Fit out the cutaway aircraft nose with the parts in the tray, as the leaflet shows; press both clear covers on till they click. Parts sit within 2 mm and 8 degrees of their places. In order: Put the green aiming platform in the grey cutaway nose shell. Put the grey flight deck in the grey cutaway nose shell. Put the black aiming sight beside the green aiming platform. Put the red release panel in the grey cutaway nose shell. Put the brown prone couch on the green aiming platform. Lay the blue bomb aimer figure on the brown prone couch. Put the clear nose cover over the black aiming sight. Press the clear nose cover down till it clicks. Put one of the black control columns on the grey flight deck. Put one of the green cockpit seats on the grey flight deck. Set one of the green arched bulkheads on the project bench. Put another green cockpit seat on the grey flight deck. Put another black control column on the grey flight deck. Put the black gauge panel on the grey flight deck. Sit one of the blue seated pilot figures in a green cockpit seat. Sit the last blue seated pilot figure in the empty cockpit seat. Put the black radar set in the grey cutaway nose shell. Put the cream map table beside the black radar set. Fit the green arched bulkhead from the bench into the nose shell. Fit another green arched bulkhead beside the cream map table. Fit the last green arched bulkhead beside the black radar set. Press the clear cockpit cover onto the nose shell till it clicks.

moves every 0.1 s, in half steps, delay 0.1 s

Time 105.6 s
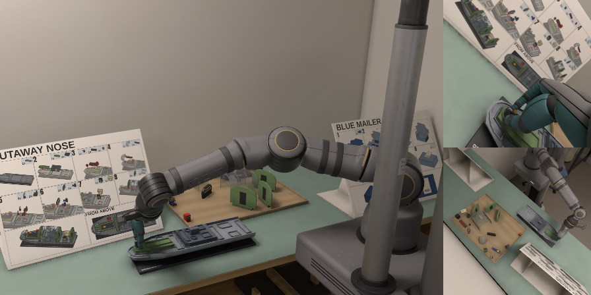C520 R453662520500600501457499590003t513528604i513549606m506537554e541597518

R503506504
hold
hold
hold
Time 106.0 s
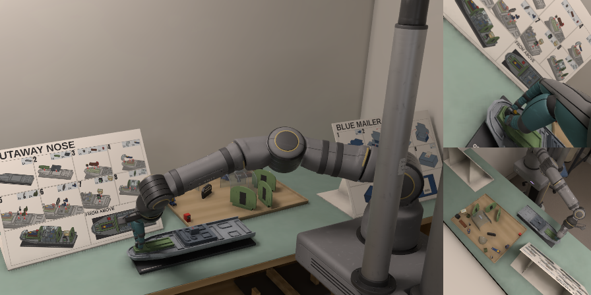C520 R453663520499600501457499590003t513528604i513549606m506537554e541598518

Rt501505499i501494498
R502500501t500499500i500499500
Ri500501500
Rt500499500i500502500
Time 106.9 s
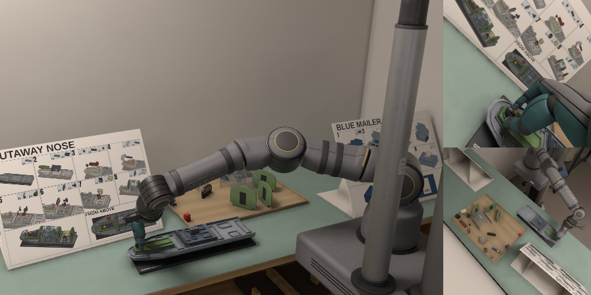C520 R453663520500600501457499590012t512521605i512555606m506537554e541598518

Ri500501500
hold
Ri500499500m499500502
hold
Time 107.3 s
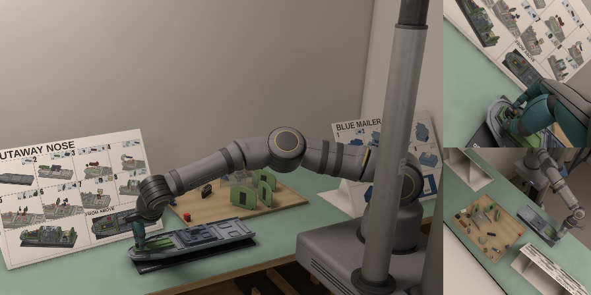C520 R453663520500600501457499590013t513521605i512558606m505536560e541598518

R502496501m500500502
R502492501
R502484501
R503474504m500501501
R505464509
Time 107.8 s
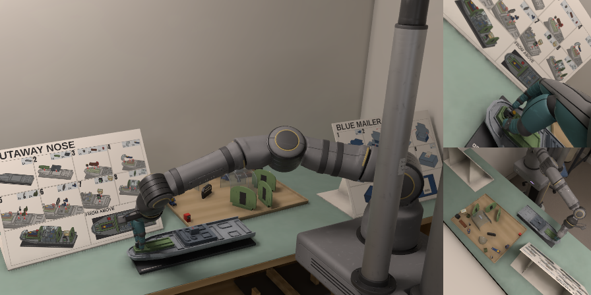C520 R453661520500600501457499590013t513521605i512558606m506536562e541597518

R510462520i500499500
R519470538500498500500
R533480561500496500500
R544488584500494500500
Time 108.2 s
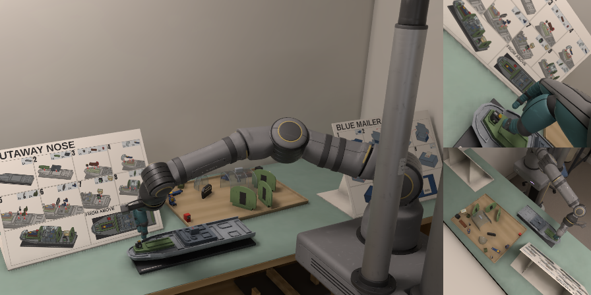C520 R456656525499600501456499590013t513521605i513557606m506537562e544591524

R554496604500494500500
R560502618498494499500
R564508627498494499500
R567512631498492499500
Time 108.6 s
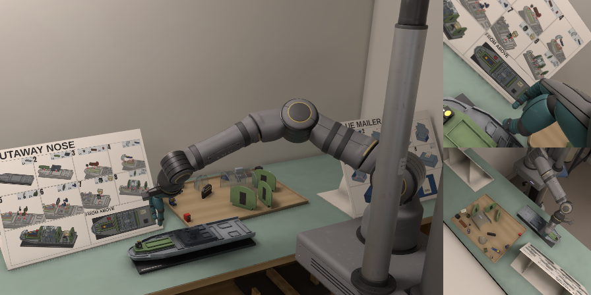C520 R466656547499600501452499588013t513521605i513557606m506537562e553583538

R564516627498492499500
R563518618498494499500
R554520602498494499500
R545520585
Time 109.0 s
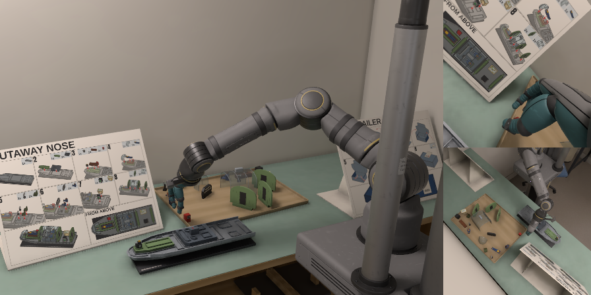C520 R476659565500600500449500586013t513521605i513557606m506537562e563580548

R532520562500496500500e528508529
R521518539
R512514521
hold
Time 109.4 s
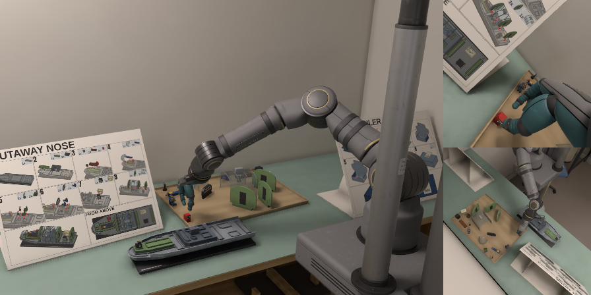C520 R480663573500600500447500585013t513521605i513557606m506537562e567581552

hold
hold
R502504501
R504512502503500499500
R504524502
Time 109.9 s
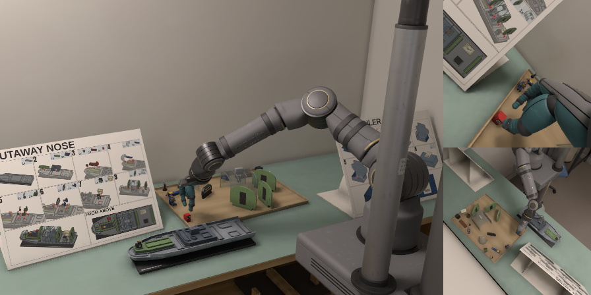C520 R480664573500600500448500585013t513521605i513557606m506537562e567582552

R504534502
R502532501
R502526501t500503500i500496500
R501514503t500506500i500494500
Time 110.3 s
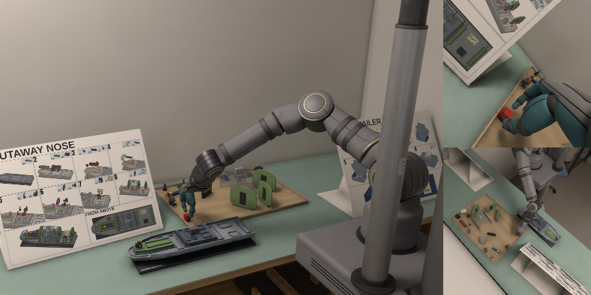C520 R480669574500600501447499585011t513523605i513555606m506537562e565584552

R502508501i500494500
Rt500505500i501493500
Rt500505500i501493500
Rt500503499i500496499
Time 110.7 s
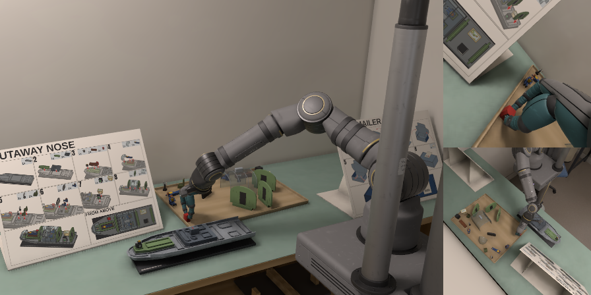C520 R480670574500600501448499585004t513527605i513550606m505537562e565585552

Rt501507498i501493497m500500499
R502492501t501511496i502490495m500500497
R500482500t501512496i502489496
R498470495t501512496i502488496m500500497
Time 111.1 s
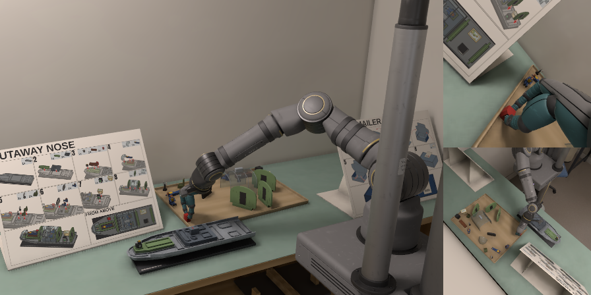C520 R480669574500600501447499585003t513528604i513549605m506537560e565584552

R494462486m500500497
R487456467500502500500
R479456447500504500500
R469456422498506499500m500500497
